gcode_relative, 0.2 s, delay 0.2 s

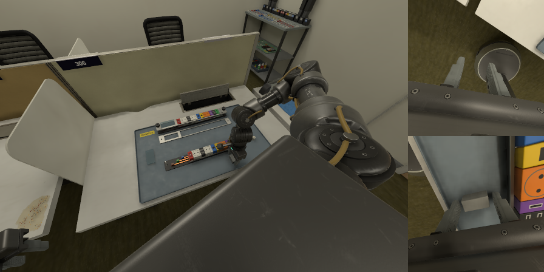R 301 -379 28, 0 0 -100, 96 -26 0, 60. L 360 350 207, 0 0 -100, 0 -100 0, 42. Base. Head -36 53. Camera 110 -44 689, 49 -36 -80, -59 -81 0

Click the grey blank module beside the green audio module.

T1 G91 G1 X0.2 Y0.0 Z-0.3 A0.0 B0.0 C0.0 S16.8
